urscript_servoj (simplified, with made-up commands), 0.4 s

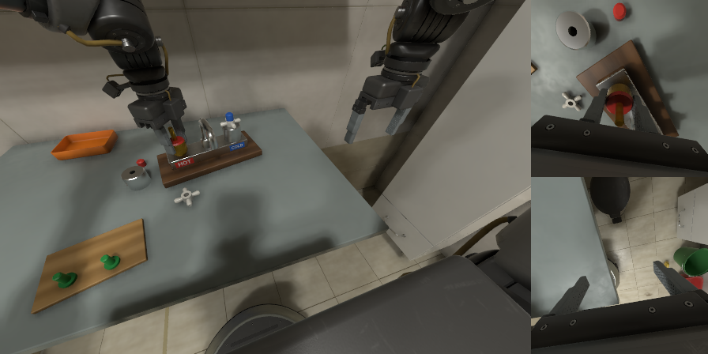R joints -14 141 31 118 -68 46 149, 399 -376 118, 0 0 -100, 0 -100 0, 110. L joints 137 -1 -133 81 -54 52 -132, 560 76 79, 0 -1 -100, 84 -55 0, 41. Torso joints 466. Base. Head -18 45. Camera 127 -25 343, 67 -22 -71, -31 -95 0
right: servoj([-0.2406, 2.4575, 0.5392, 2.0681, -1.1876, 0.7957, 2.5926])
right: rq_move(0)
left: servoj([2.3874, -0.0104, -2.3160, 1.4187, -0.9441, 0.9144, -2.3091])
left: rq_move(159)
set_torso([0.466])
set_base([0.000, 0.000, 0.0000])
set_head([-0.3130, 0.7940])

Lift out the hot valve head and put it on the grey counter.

right: servoj([-0.2408, 2.4571, 0.5386, 2.0675, -1.1877, 0.7954, 2.5917])
left: servoj([2.3608, -0.0002, -2.2592, 1.3989, -1.0321, 0.8890, -2.0490])
left: rq_move(192)
set_base([0.000, 0.000, -0.0001])
